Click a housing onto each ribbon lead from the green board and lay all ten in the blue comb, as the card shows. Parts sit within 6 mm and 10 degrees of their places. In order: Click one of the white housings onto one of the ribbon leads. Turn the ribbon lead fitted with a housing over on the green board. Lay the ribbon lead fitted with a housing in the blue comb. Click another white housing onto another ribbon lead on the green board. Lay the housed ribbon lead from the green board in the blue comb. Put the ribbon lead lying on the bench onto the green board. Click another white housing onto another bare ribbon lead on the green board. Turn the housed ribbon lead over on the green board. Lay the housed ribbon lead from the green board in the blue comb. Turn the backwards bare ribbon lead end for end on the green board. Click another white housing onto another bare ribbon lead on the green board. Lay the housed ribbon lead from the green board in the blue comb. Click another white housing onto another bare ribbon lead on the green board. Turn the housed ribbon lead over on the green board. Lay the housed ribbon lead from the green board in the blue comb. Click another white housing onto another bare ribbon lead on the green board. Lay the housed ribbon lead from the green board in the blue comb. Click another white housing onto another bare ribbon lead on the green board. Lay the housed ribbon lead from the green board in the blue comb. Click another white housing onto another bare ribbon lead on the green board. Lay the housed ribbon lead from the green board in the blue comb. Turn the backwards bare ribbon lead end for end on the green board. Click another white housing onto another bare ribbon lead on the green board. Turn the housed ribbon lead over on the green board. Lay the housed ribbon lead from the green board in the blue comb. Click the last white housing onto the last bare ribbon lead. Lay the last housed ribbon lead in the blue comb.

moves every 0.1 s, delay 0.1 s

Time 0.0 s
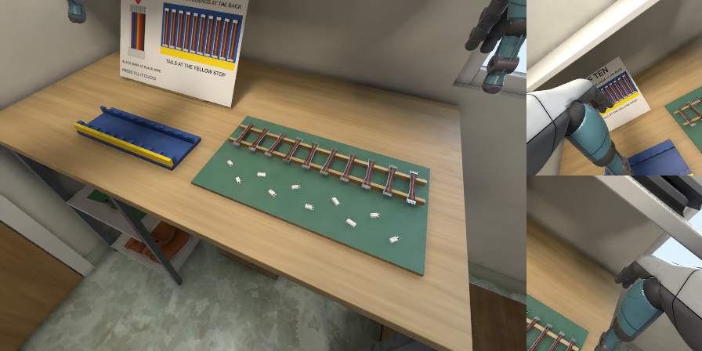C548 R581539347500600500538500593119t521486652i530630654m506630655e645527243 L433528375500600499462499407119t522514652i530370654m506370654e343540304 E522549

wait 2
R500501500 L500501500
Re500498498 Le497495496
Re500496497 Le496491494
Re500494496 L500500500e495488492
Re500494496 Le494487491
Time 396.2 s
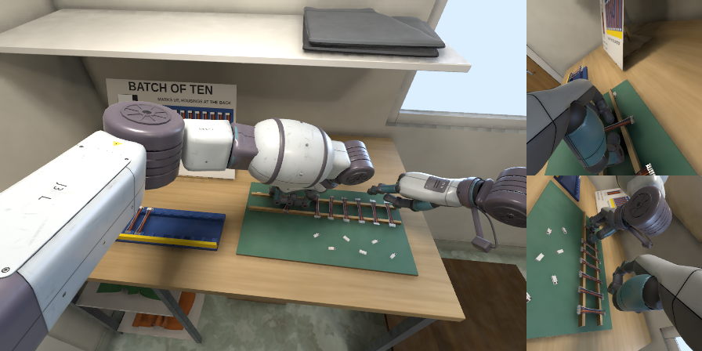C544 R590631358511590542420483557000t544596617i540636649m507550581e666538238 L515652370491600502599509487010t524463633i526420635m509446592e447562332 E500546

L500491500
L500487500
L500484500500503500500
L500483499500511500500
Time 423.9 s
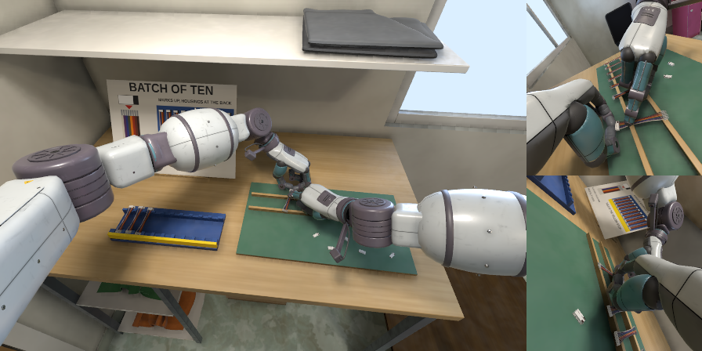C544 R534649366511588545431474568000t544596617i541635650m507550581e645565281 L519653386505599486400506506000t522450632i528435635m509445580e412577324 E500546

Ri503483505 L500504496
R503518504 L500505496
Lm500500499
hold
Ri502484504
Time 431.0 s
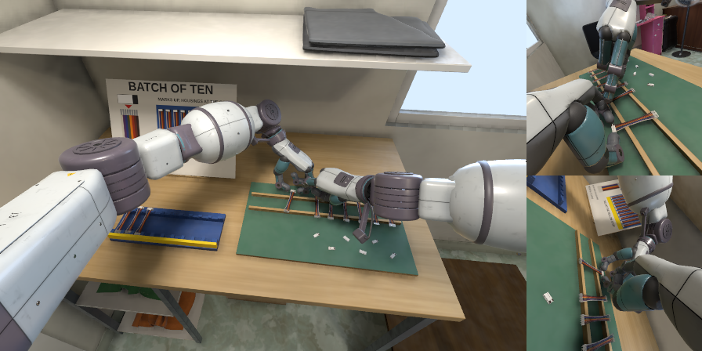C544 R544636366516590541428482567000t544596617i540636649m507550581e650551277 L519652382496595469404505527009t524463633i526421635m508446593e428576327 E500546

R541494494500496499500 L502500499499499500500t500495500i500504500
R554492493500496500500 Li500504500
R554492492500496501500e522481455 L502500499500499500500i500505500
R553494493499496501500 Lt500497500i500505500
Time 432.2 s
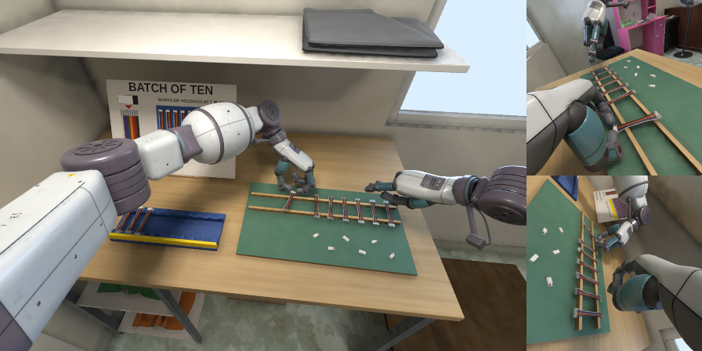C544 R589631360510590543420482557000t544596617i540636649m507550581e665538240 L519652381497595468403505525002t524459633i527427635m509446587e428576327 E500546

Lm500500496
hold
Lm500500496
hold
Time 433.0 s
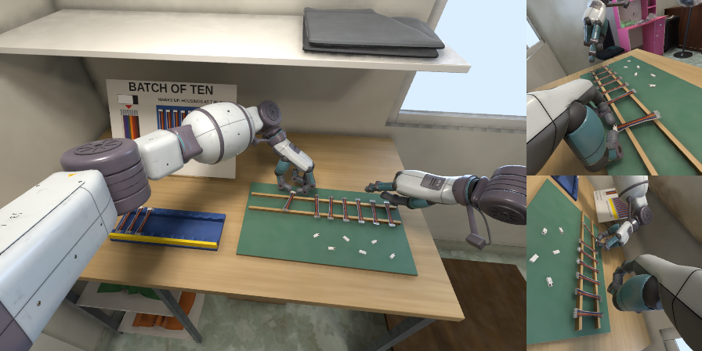C544 R589631360511590543420483557000t544596617i540636649m507550581e665538240 L519652381497595468403505525002t524459633i527427635m509445579e428576327 E500546

hold
L499496499
L496488499
L485479497
L468473494501499500500e457486497
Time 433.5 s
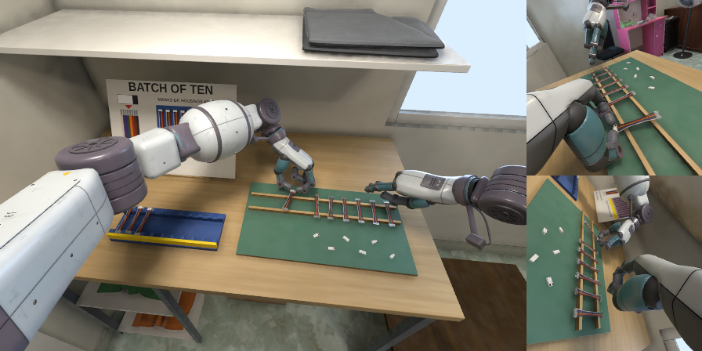C544 R589631360511590543420482557000t544596617i540636649m507550581e665538240 L517647381497595468403505526003t524459633i527427635m509444579e424574327 E500546

L453473492501497500500e442484492
L444477490502496499500i501505498e436486487
R499500500 L440484488502496499500e435491480
L439488488502496499500t501494498e437493476
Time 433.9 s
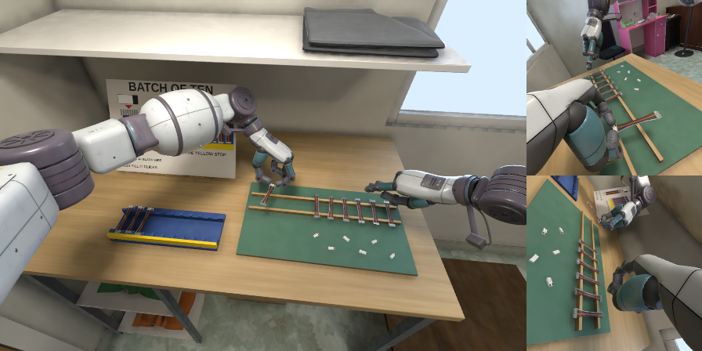C544 R589631360511590543420482557000t544596617i540636649m507550581e666538240 L497638377498596472402505521003t524459633i527427635m509444579e399568322 E500546

L439491489502496499500e441493473
L438493489502495499500e445493471
L438495488502495499500e448494468
L438498488502496499500e452495467
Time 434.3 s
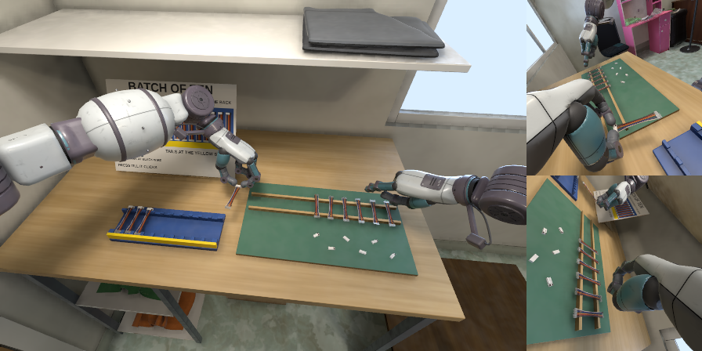C544 R589631360511590543420482557000t544596617i540636649m507550581e665538240 L471635372501597476401505515002t524458633i527427635m509444579e375565310 E500546

L438500488502496499500e455495466
L438501488502496500500e458494465
L439503488502495500500e462495464
L439506488502495499500e465495464
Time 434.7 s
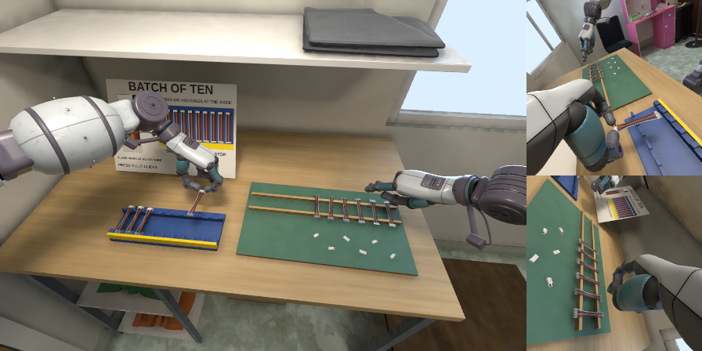C544 R589631360511590543420482557000t544596617i540636649m507550581e665538240 L446635367503598480401505509002t524458633i527427635m509444579e357563295 E500546

L440509489502496499500e470496466
L443515489501498500500e476499470
L455516492e484501478
L472517495500499500500e492503488
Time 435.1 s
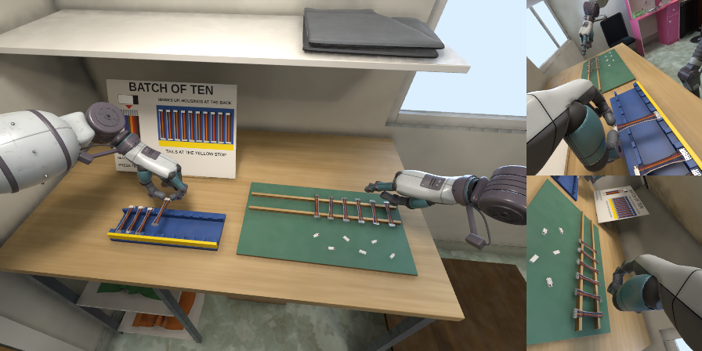C544 R589631360511590543420482557000t544596617i540636649m507550581e666538240 L424640363505598482400506505002t524458633i527427635m509444579e347563283 E500546

L487512498
L496505500500500501500
hold
L501500500
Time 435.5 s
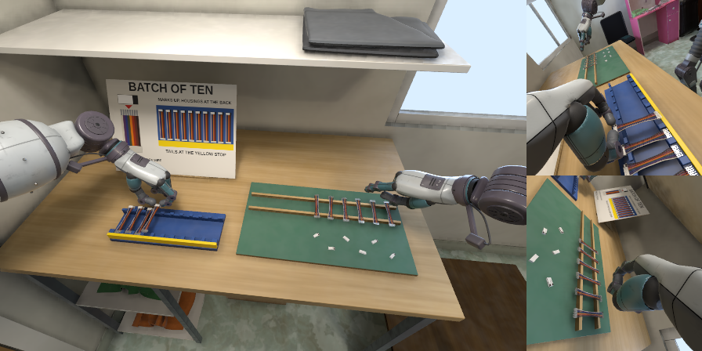C544 R589631360511590543420483557000t544596617i540636649m507550581e665538240 L420643363505598482400506504002t524458633i527427635m509444579e346563281 E500546

hold
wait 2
L500500501
hold
hold
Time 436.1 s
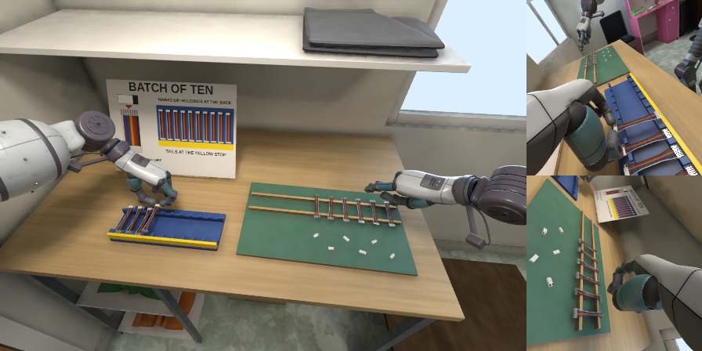C544 R589631360511590543420483557000t544596617i540636649m507550581e665538240 L420644363505598482400506504002t524458633i527427635m509444579e346563281 E500546

hold
L499501500500499501500
L499503501500498502500
L498506502500496504500
L499508502500495505500
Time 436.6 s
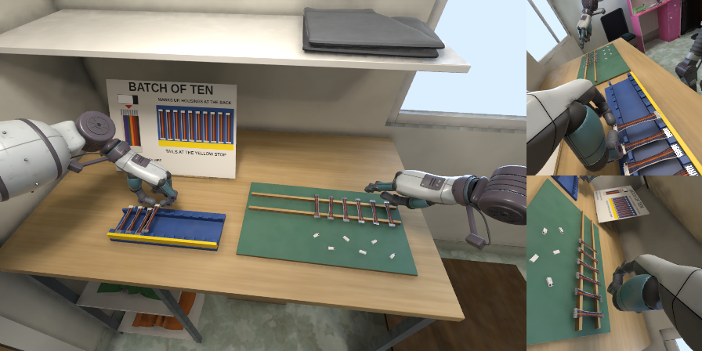C544 R589631360511590543420483557000t544596617i540636649m507550581e665538240 L419645363503598482400503502002t524458633i527427635m509444579e346563281 E500546

L499508502
L499506501500499502500
hold
L500501500
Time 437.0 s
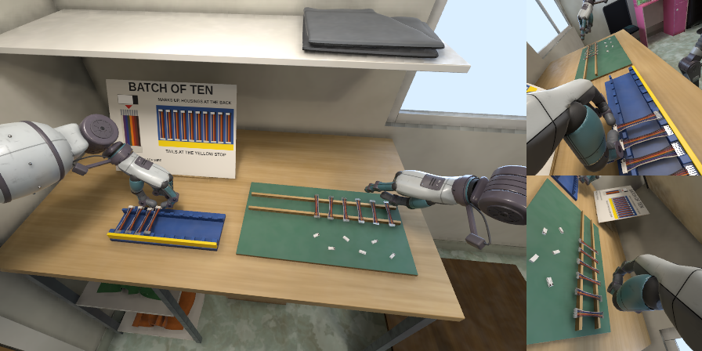C544 R589631360511590543420483557000t544596617i540636649m507550581e665538240 L419647364499598482400499499002t524458633i527427635m509444579e347563282 E500546

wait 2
L500501500
L500502500
L500503500
hold
L500502500t501495498i501506497
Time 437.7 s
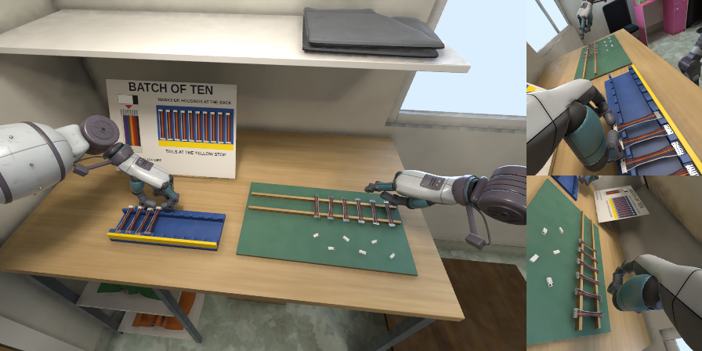C544 R589631360511590543420483557000t544596617i540636649m507550581e665538240 L419648364499598482400499499002t524458633i527427635m509444579e347564282 E500546

hold
hold
hold
Lt500496499i500504498
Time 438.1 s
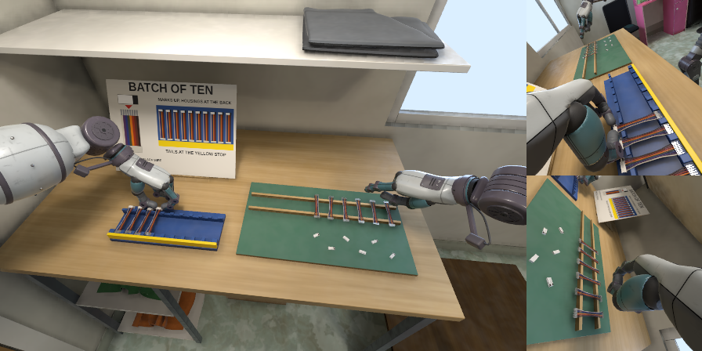C544 R589631360511590543420483557000t544596617i540636649m507550581e665538240 L419649364499598482400499499003t524459633i527427635m509444579e347564282 E500546

Lt500499499i500501499
Lt500501500i500499500
hold
Lt500501500i500498500
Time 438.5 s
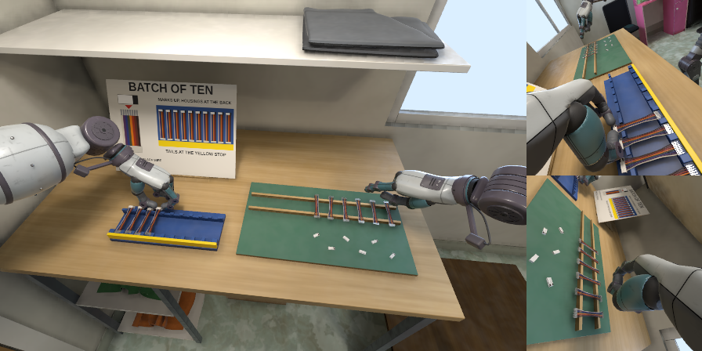C544 R589631360511590543420483557000t544596617i540636649m507550581e665538240 L419649364499598482400499499003t524459633i527427635m509444579e347564282 E500546

Lt500503500i499496500m500501505
Lt500502500m500500507
Lt500501500m500500507
Li500499500m500500508
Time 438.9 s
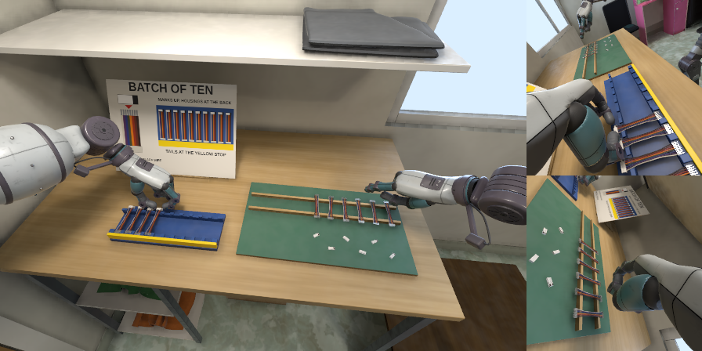C544 R589631360511590543420483557000t544596617i540636649m507550581e665538240 L419649364499598482400499499007t524461633i526423635m509445584e347564282 E500546

L500499500m500500506
Lm500501505
L500498500m500500502
L500496500m500500502
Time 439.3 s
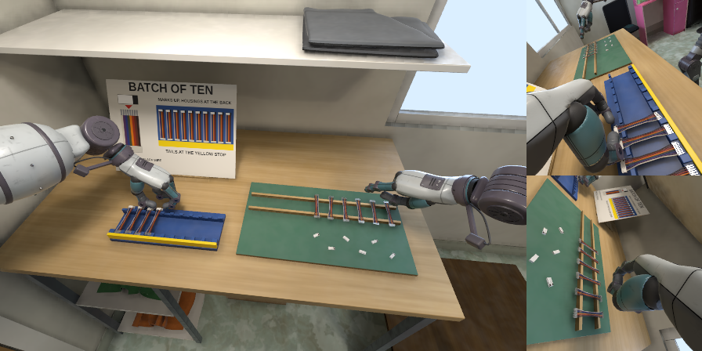C544 R589631360511590543420483557000t544596617i540636649m507550581e665538240 L419648364499598482400499499007t524461633i526423635m509446591e347564282 E500546

L500493500
L500490499
L500488499
L500487500
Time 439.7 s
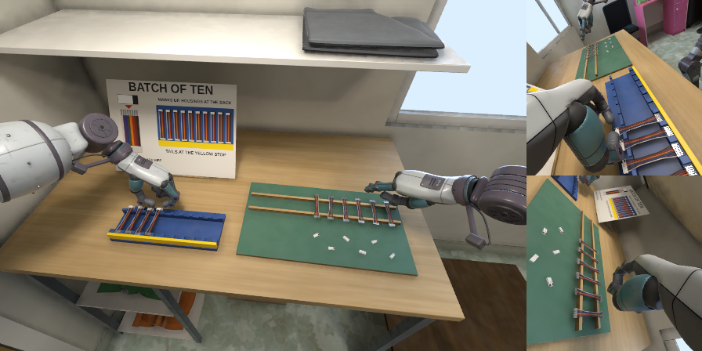C544 R589631360511590543420483557000t544596617i540636649m507550581e665538240 L419645364499598482400499499007t524461633i526422635m509445593e346563281 E500546

L501491500
hold
L500500500
hold
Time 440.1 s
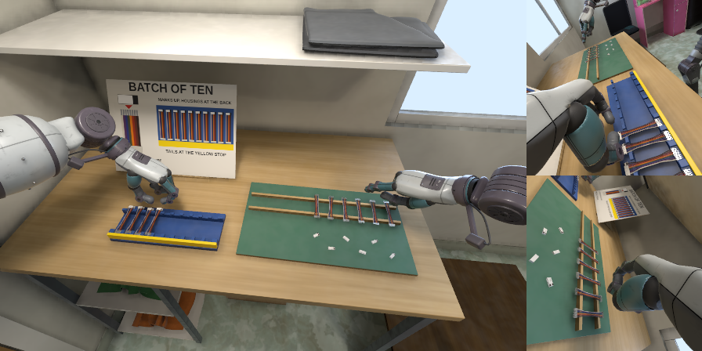C544 R589631360511590543420483557000t544596617i540636649m507550581e665538240 L419642363499598482400499499007t524461633i526422635m509445593e346562281 E500546

hold
hold
L506495499501501500500t500502500i500498500
L516490498501503499500e502495505
L533487495501506499500e507496512
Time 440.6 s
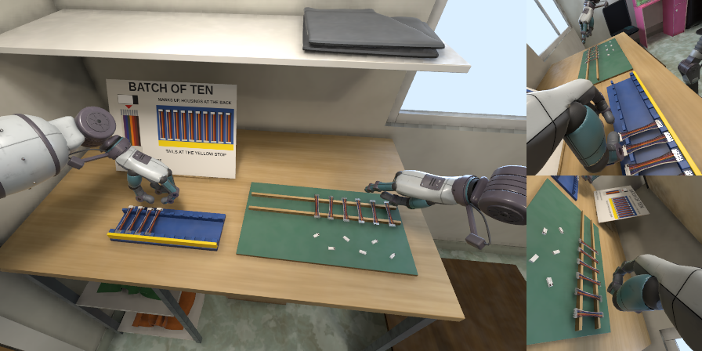C544 R589631360511590543420483557000t544596617i540636649m507550581e665538240 L422640363500599483400500500009t524462633i526421635m509445593e346561281 E500546

L548489492501509499500e512500517
L559491490501510499500e517504521
L562493489502511498500e520505524
L563496489502511498500e524507526
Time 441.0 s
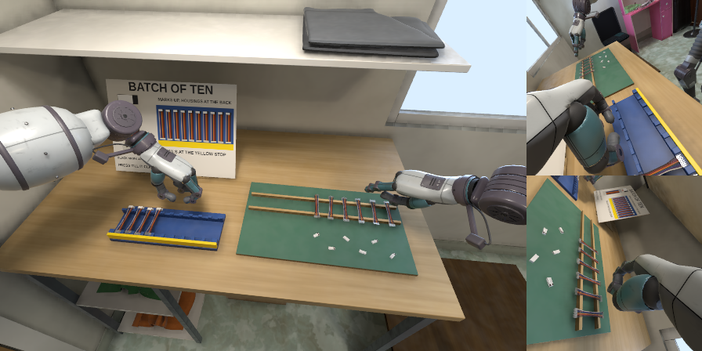C544 R589631360511590543420483557000t544596617i540636649m507550581e665538240 L444636360499599485401501514010t524463633i526421635m509445593e352562290 E500546

L562497489501511498500e527508527
L563497490501511497500e530508528
L563499489502511497500e532509528
L563501489502511498500e534509528
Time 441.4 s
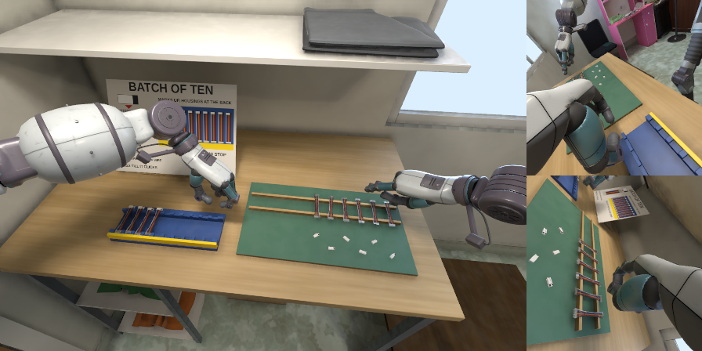C544 R589631360511590543420483557000t544596617i540636649m507550581e665538240 L470635355500599487405504530010t524463633i526421635m509445593e364565301 E500546

L563500489502510498500e538509528
L563501489502510498500e541509527
L563502489502511497500e543509526
L563504489502511497500e546510525
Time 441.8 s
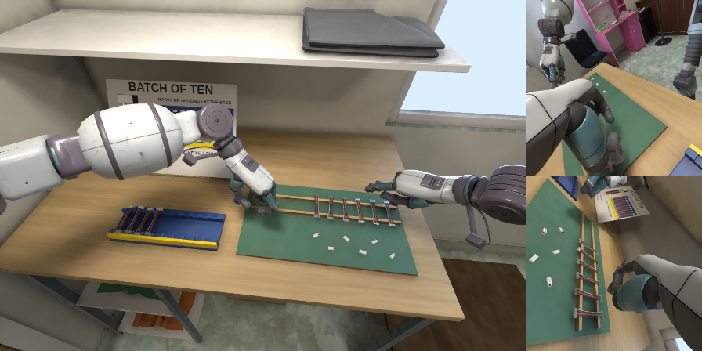C544 R589631360511590543420483557000t544596617i540636649m507550581e665538240 L496636351501599490410505544010t524463633i526421635m509445593e381568313 E500546

L563505489502511498500e549510523
L562505490502511498500e552509522
L562507489502511498500e554509519
L562510489502510498500e555511517
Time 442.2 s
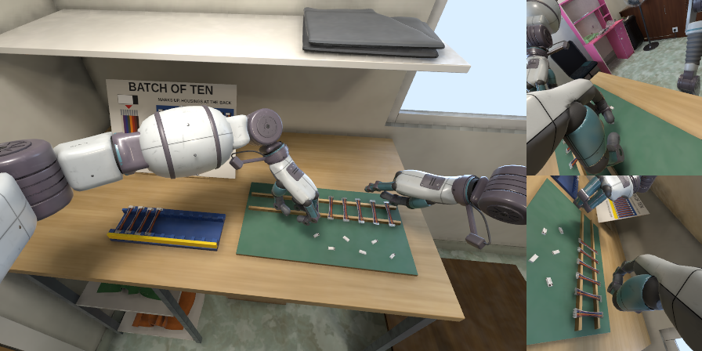C544 R589631360511590543420483557000t544596617i540636649m507550581e665538240 L522639347502600492419506558010t524463633i526421635m509445593e403573322 E500546

L562511490502510498500e557510514
L558516490502510498500e556512510
L552518492502510497500e552512505
L536521493502507498500
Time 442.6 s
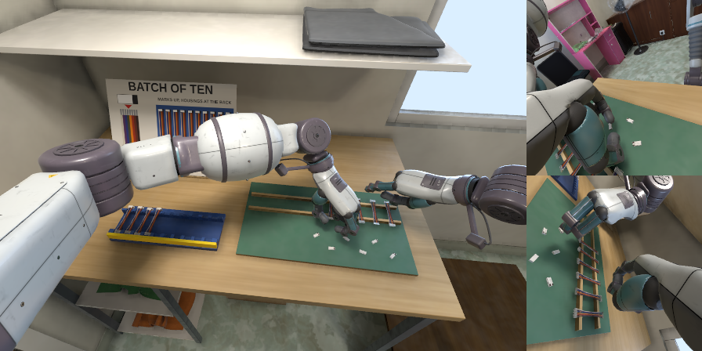C544 R588631360511590543420483557000t544596617i540636649m507550581e665538240 L546644343503600493428507569010t524463633i526421635m509445593e426577326 E500546

L519519496502505499500
L506511499
hold
hold
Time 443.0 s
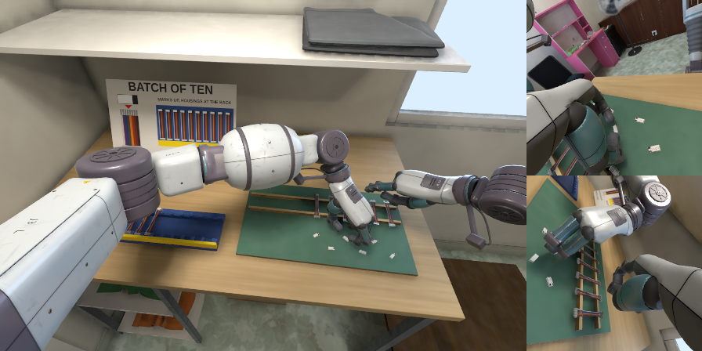C544 R589631360511590543420483557000t544596617i540636649m507550581e665538240 L551649342504600495431506573010t524463633i526421635m509445593e433580326 E500546

hold
L504503497500499499500
L507506494
L506508494
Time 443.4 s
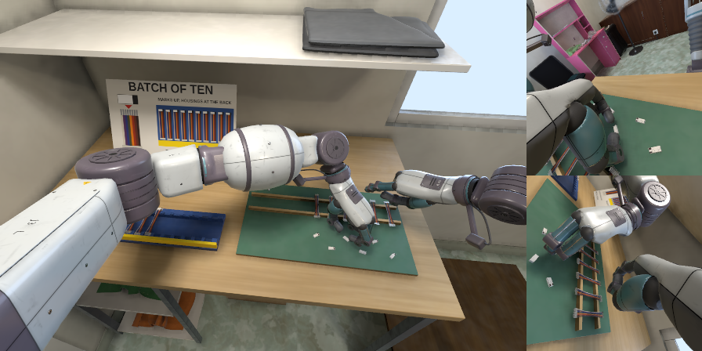C544 R589631360511590543420483557000t544596617i540636649m507550581e665538240 L552651341505600495431507572010t524463633i526421635m509445593e433581326 E500546

L503507498
L500507500
L500506500
L500504500
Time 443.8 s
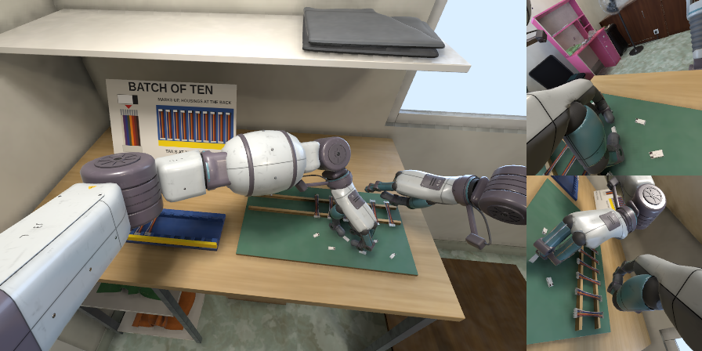C544 R589631360511590543420483557000t544596617i540636649m507550581e665538240 L553653340505600495431507572010t524463633i526421635m509445593e434582325 E500546

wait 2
Lt500496500i500503500
Lt500494500i500505500
Lt500495500i500505500
L500502500i500505500
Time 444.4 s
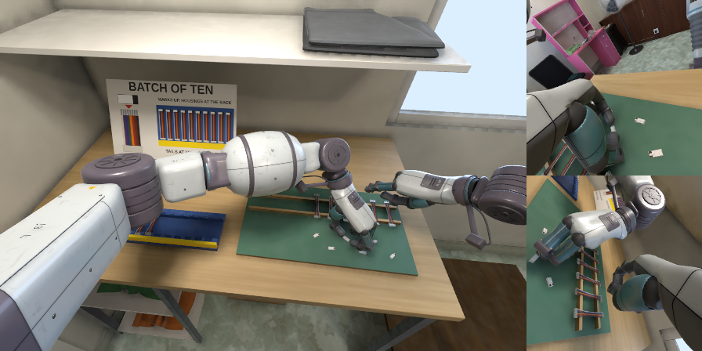C544 R589631360511590543420483557000t544596617i540636649m507550581e665538240 L553653340505600495431507572004t524459633i526424635m509445593e434583325 E500546

Lt500498501i500505500
Lt500502500i500501499
Lt501499499i501502498m500500498
Lm500501496
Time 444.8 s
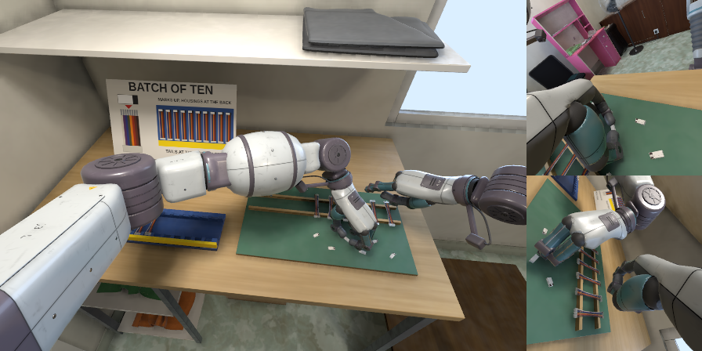C544 R589631360511590543420483557000t544596617i540636649m507550581e665538240 L553653340505600495431507572003t524459632i527426635m509445593e434583325 E500546

Lt501497499i501504499
Lm500500496
Lt500497499i500505498m500500496
hold
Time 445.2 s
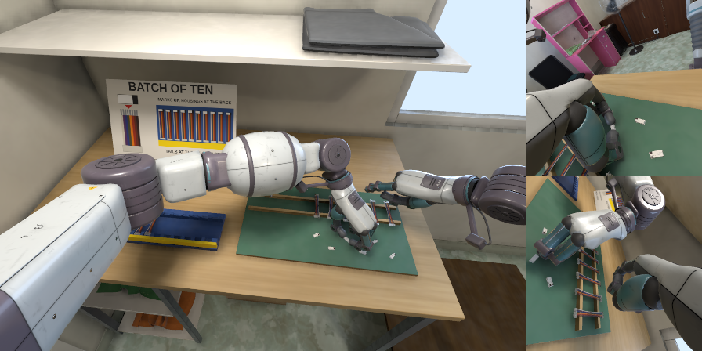C544 R589631360511590543420483557000t544596617i540636649m507550581e665538240 L553653340505600495431507572003t524459632i527426635m509446587e434583325 E500546

Lt501495499i501506498m500500496
hold
Lt501494498i501507497m500500496
hold
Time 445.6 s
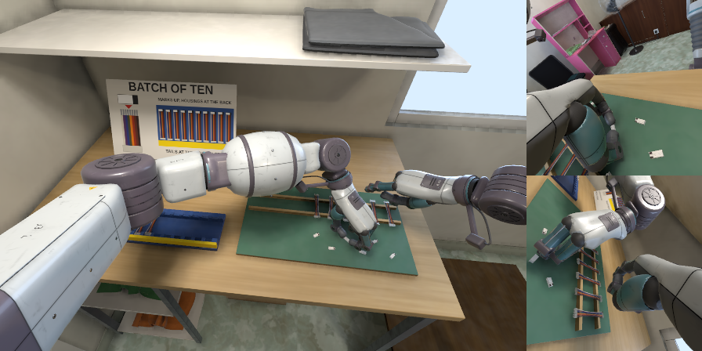C544 R589631360511590543420483557000t544596617i540636649m507550581e665538240 L553653340505600495431507572002t524459633i527426635m509446583e434583325 E500546

Lm500499497
hold
hold
L499500501m500499498
L499498501
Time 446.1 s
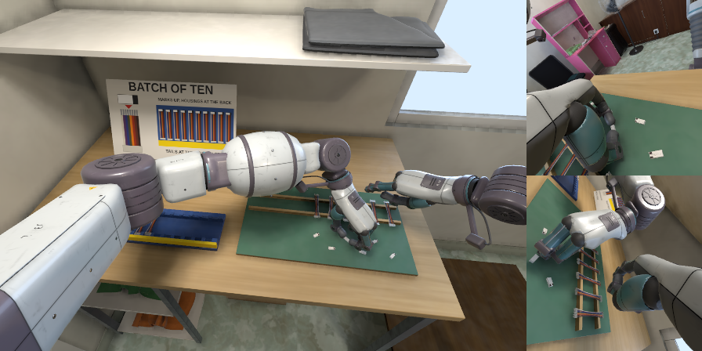C544 R589631360511590543420483557000t544596617i540636649m507550581e665538240 L553653340505600495431507572003t524459633i527426635m509445580e434583325 E500546

L499493501
L500488500e497492503
L500486501499497500500e496491503
L499487504499495500500e494492502
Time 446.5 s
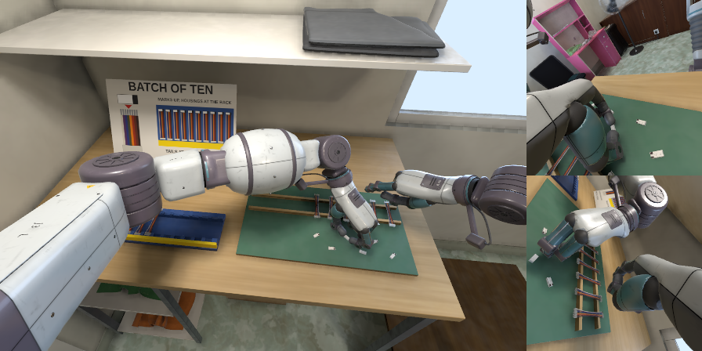C544 R589631360511590543420483557000t544596617i540636649m507550581e665538240 L553650340505600495431507572003t524459633i527426635m509444578e433580326 E500546

L495485514498490500500e490492502
L491483523498486501500
L488485532497484501500
L487489535497483501500
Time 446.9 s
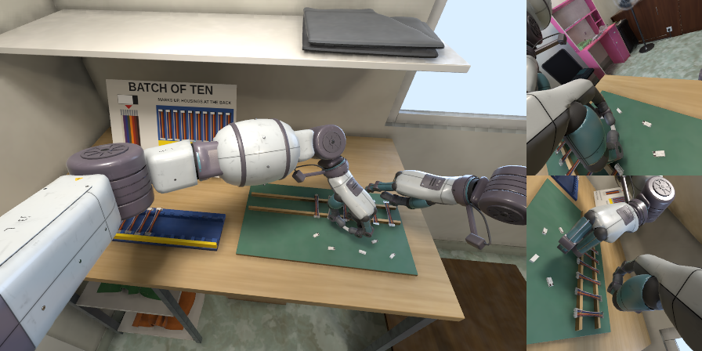C544 R589631360511590543420482557000t544596617i540636649m507550581e665538240 L550644347505600493420508560003t524459633i527426635m509444578e428577327 E500546

L487493536497482501500e488493501
L486495537498482502500
L486498537498483501500
R499500500 L487501537497483501500
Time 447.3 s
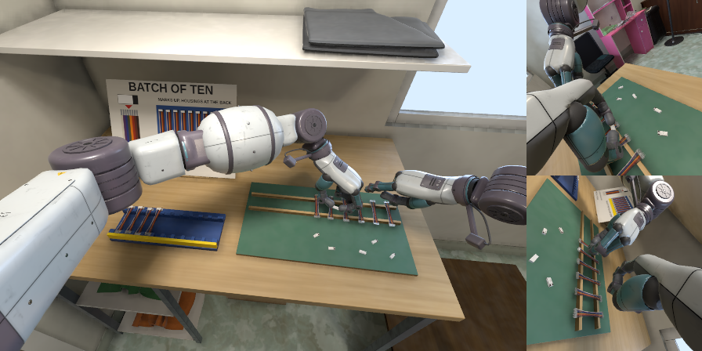C544 R589631360511590543420482557000t544596617i540636649m507550581e665538240 L545641362504599490408508538003t524459633i527426635m509444578e423575327 E500546

R492501502 L487504537497482501500e494497500
R483502504 L487506537498482501500e495496501
R468504508 L488512534499483501500
R455505510 L491517529499485501500
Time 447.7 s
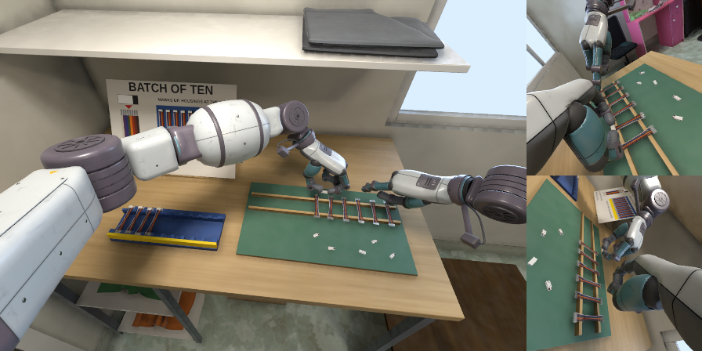C544 R584632361511590543420482557000t544596617i540636649m507550581e664539246 L540643377506599487401507513003t524459633i527426635m509444578e422574327 E500546

R447507511 L495517517499488501500
R449508511 L499514507499492501500
R461507508500499500500e486510533
R475506504e490506522 L501503499501499500500
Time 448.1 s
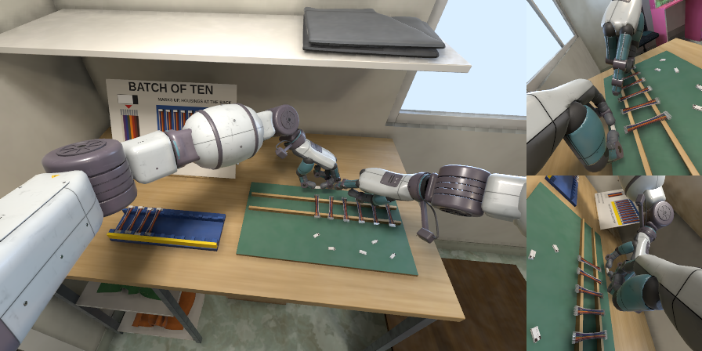C544 R564634366511590542420483557000t544596617i540636649m507550581e658545261 L538649383506599485400506498003t524459633i527426635m509444578e423576326 E500546

R489503501e495503510
R496502499
hold
hold
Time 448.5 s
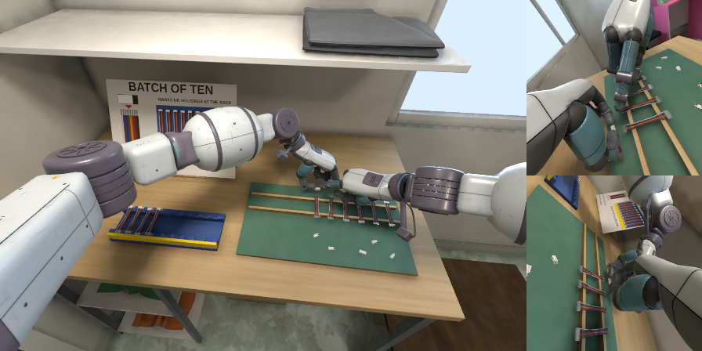C544 R559636367511590542419483557000t544596617i540636649m507550581e657546264 L538649383506599486400506498003t524459633i527426635m509444578e422576326 E500546

R497511497 L499502499498500501500
R493521495500501500500 L499503498496501502500
R492524494 L499503498495501502500
R494519497 L499503498495501502500
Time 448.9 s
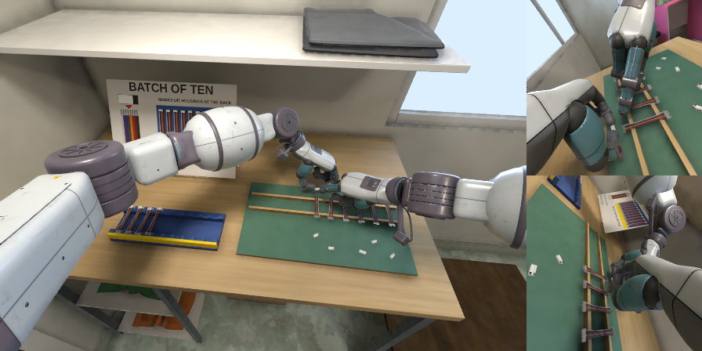C544 R557641365511590542420483557000t544596617i540636649m507550581e656550265 L538650382505598483400504499003t524459633i527426635m509444578e424577326 E500546

R497513498 L498503498495502502500
R499510499 L499503498495502502500
R500507499 L499501499
R501506500
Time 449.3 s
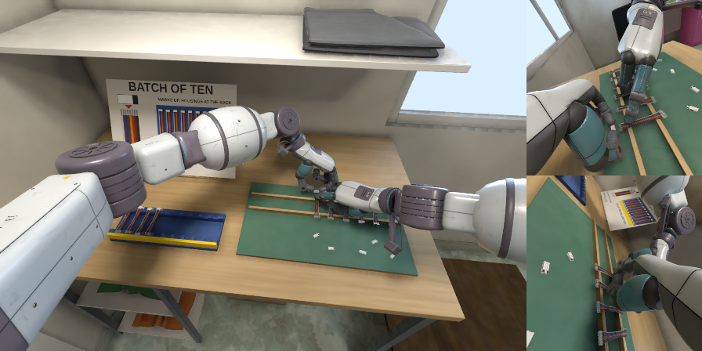C544 R556646365511590542420483557000t544596617i540636649m507550581e655553266 L537651381502597476400502500003t524459633i527426635m509444578e427577326 E500546

R501506500
R501508500 L500500500
R501509500
R502509500i502496502
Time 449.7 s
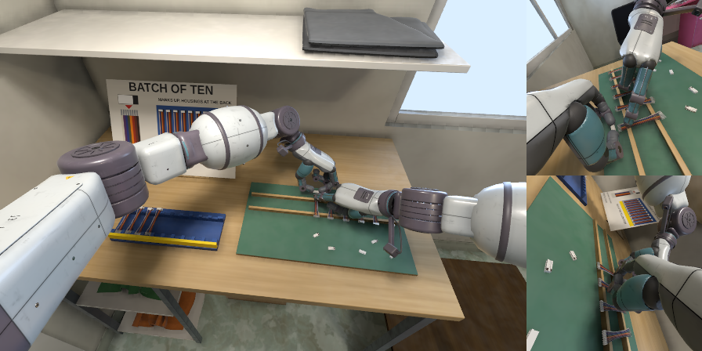C544 R556648365509590543420481557000t544596617i538639648m507550581e655555265 L537651381502597476400502500003t524459633i527426635m509444578e427577327 E500546

R502511500i503495502
R502512500i503493503
R501513500i504491503
R501513501
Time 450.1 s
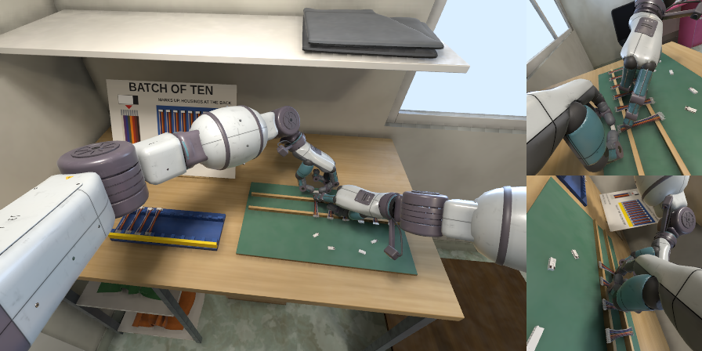C544 R556649365508589544420479556000t544596617i538642647m507550581e656556264 L537651381502597476400502500003t524459633i527426635m509444578e427577327 E500546

R501513501i505489504
Ri505490504
Ri506489504
Ri506488505
